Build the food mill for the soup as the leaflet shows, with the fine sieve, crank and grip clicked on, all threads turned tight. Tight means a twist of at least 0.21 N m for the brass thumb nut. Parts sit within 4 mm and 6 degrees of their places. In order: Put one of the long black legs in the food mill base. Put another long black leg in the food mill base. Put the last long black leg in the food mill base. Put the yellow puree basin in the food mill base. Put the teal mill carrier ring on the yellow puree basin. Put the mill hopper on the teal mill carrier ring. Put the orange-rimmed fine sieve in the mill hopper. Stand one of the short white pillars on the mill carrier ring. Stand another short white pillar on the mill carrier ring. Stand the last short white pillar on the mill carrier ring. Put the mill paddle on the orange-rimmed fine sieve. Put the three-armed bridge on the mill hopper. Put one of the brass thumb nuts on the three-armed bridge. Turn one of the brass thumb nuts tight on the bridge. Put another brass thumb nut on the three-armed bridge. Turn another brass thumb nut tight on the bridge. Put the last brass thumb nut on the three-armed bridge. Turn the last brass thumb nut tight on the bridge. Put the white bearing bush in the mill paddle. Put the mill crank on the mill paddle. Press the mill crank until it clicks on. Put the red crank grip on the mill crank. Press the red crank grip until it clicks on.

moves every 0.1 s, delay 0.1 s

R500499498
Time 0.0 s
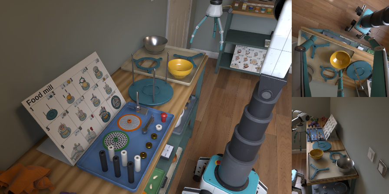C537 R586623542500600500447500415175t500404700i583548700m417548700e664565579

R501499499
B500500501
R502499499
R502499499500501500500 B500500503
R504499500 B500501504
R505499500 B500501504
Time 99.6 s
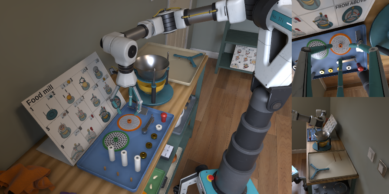C537 R479659437500600500592500538061t500464700i533519700m468518699e524585513

Rt500506500i489494500m510494500
R501502499t500506500i495497500m504498500
Ri496497500m503498500
Rt500505499i496498499m504497499
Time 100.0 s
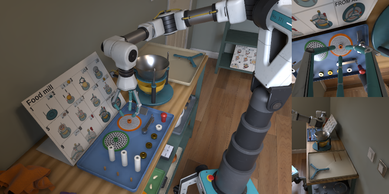C537 R479662436500600500592500538038t500475700i522513700m478513699e525587512

Rt500501500i498499500m502499500
hold
Rt500499500
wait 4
R501499500
hold
hold
R502508500
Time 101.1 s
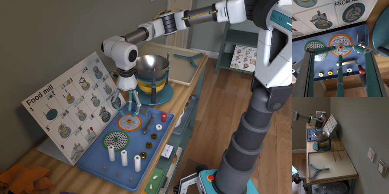C537 R478662437500600500592500538034t500477699i520512699m480511699e525587513

R502516500
R502525500
R502528500
R502526499
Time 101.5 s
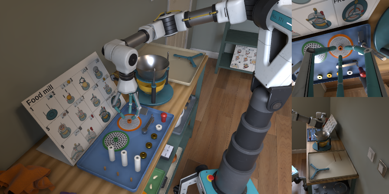C537 R479667437500600500592500538034t500477699i520512699m480511699e525589512

R502520499
hold
R501505500
hold
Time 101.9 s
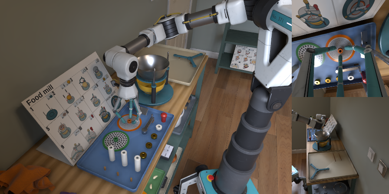C537 R479674437500600500592500538034t500477699i520512699m480511699e526592512

R501500500t500502500i498499500m502499500
Rt500508500i493496500m507496500
Rt500512500i490494500m510494500
R501499499t500501499i498499499m502499499
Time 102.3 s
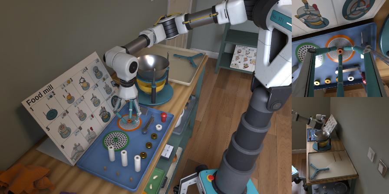C537 R479674437500600500592500538023t500482699i516509700m485509699e526592512

Rt500505498i493496497m507496497
hold
hold
Rt500502500i496498499m504498499
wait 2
R501488499
R501476499
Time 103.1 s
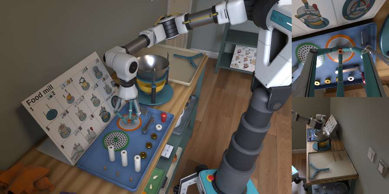C537 R479674437500600500592500538016t500485699i512507698m488507699e526592512

R501458499
R501443499
R501432499
R502426500t500504499i495498499m505497499
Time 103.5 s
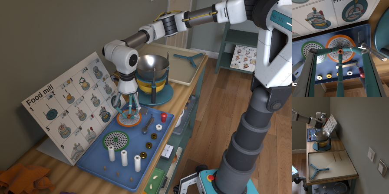C537 R479664437500600500592500538016t500485699i512507699m488507699e525588513

R504424503i494497498m506497498
R506425508
R509427517
R513432527e505464526
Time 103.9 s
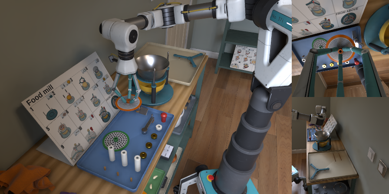C537 R479642438499600500592501538016t500486699i512507699m488507699e523579515

R518440539e513463537
R523450549e522468546
R527463557e531478552
R530475562e538486554
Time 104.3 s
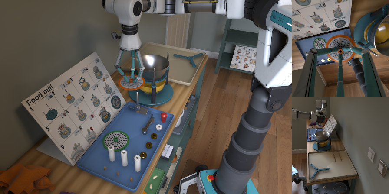C537 R483622449499600500592501538016t500486699i512507699m488507699e526568525

R531485566
R531492567
R532496568
R532499567
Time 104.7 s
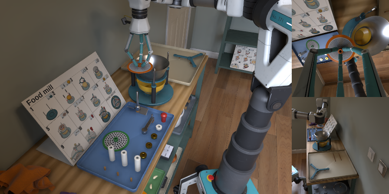C537 R492616469499600500592501538016t500486699i512507699m488507699e539564542

R530503564
R528510559
R522519545
R515526531
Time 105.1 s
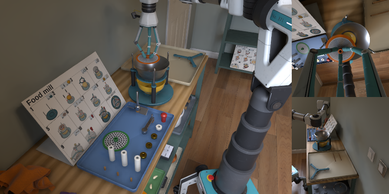C537 R501618490500600500592501538016t500486699i512507699m488507699e557562557

R509527516501500499500
R505523507
R502514502
hold
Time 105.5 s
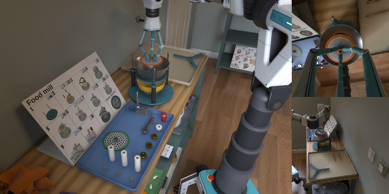C537 R505626498500600500592500538016t500486699i512507699m488507699e565562561

hold
hold
hold
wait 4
R502507498
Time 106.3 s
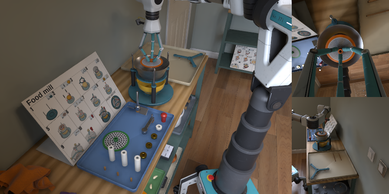C537 R505628498501600500593499538016t500486699i512507699m488507699e565563562

R502516498
R502528498m506498498
R501535498
R501535499499500501500
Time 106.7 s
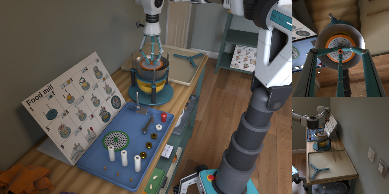C537 R505632498501600500593499538016t500486699i512507699m488507699e566564562

R501531499
R502525499
R502521499
R501517498
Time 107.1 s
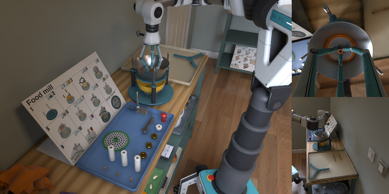C537 R505643498500600500593500538016t500486699i512507699m488508699e566566562

R501514499
R501509499
hold
hold
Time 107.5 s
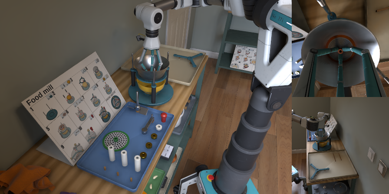C537 R505648498500600500593500538016t500486699i512507699m488508699e566568562

hold
Ri496498499m504498499
Rt500501500i499499500m501499500
Rt500499500i501500500m499500500
Rt500499500i501501500m499501500
Rt500498500i501501500m498501500
Rt500497500i502502500m498502500
Rt500494500i505503500m495503500
Ri505503500m495503500
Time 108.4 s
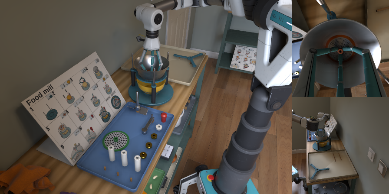C537 R505649498500600500593500538021t500483699i514508699m486509699e567568562

Rt500496500m496502500
hold
R501497499i501501500m499500500
R501488499
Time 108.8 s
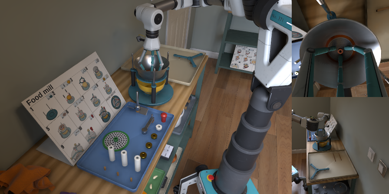C537 R505649498500600499593500538033t500477699i519511699m481512699e567568562

R501476499
R501459499e502488502
R501444498e501485502
R499434494e495485499
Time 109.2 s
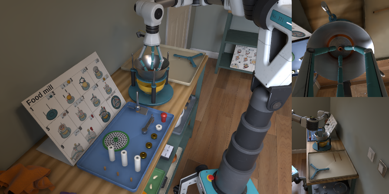C537 R505641498500600500593500538033t500477699i520512699m480512699e567566562

R497432487500501500500t500499500i501500500m499500500e486487494
R491443470500503500500e470492485
R485460453501505500500e455499474
R480481440501506499500
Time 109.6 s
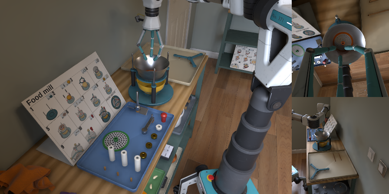C537 R503622493499600499593501536035t500476699i521512699m480512699e563562560

R477497432501507499500
R477508429500507500500
R477512429500507501500
R477513429500507501500
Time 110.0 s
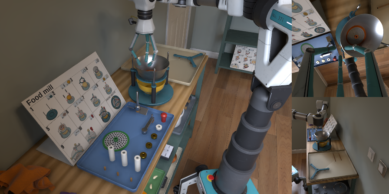C537 R496621473500600500596500529035t500476699i521512699m480512699e544565547

R476514429500507501500
R476514428500507500500
R476514428500507500500
R477514428500507501500
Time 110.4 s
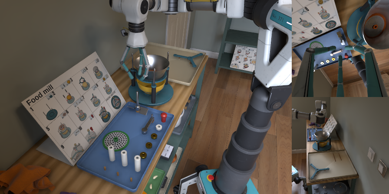C537 R488625451501600500598499522035t500476699i521512699m480512699e529569530

R477514429500507501500
R477514429499507501500
R476514429499507501500
R476514429499508501500
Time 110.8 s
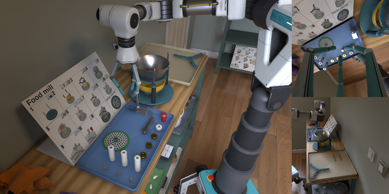C537 R480630429501600500599499514035t500476699i521512699m480512699e519571510

R477514429500508501500
R477514429500507501500
R477515429500507501500
R478519433500507501500
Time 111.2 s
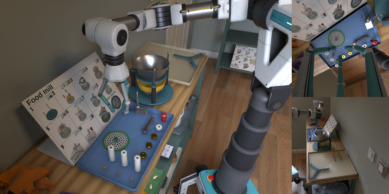C537 R472635407501600500600499506035t500476699i521512699m480512699e513572487

R480524440500506502500
R486530455500505502500
R491533469
R496530484
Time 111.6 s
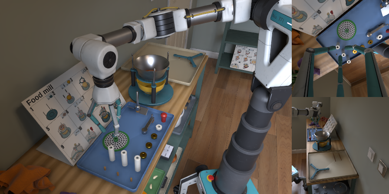C537 R466643389501600501600499500035t500476699i521512699m480512699e513572465

R498524492
R500515497
hold
hold
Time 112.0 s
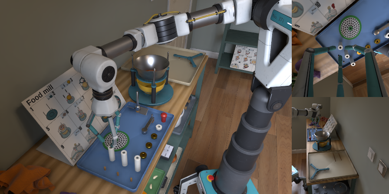C537 R465650386500600500600500499035t500476699i521512699m480512699e515575460

hold
hold
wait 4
R502507499
R502516499
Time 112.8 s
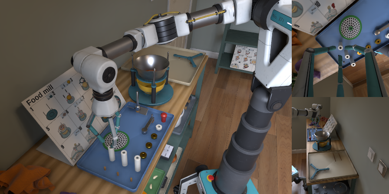C537 R465651386500600500600500499035t500476699i521512699m480512699e515576460

R502524499
R502527499
R501524499
R501518499
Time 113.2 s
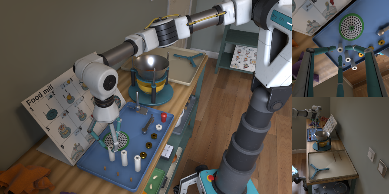C537 R465658386500600500600500499035t500476699i521512699m480512699e515579460

R501511499
hold
hold
Rt500502500i498499500m502499500
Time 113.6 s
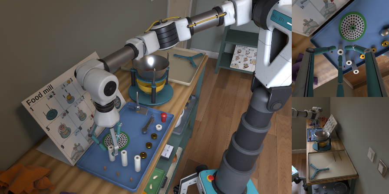C537 R465662386500600500600500499035t500476699i521512699m480512699e516581459

Rt500508500i493496500m507496500
Rt500501500i499500500m501500500
Rt500505499i494496498m506496498
Rt500502500i499499500m501499500
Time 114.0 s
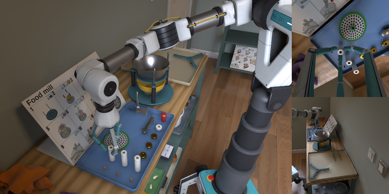C537 R465662386500600500600500499027t500480699i517510699m483510699e516581459

Rt500504501i497498501m503499501
Rt500503501i498499501m502499501
Rt500504500i496498500m503498500
Rt500503499i496498499m504498499
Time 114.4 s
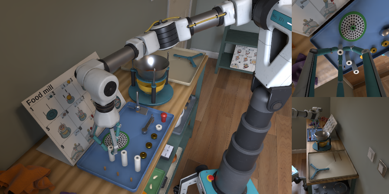C537 R465662386500600500600500499019t500484700i514508700m486508700e516581459

Rt500505498i493496498m507496498
Rm507496497
hold
hold
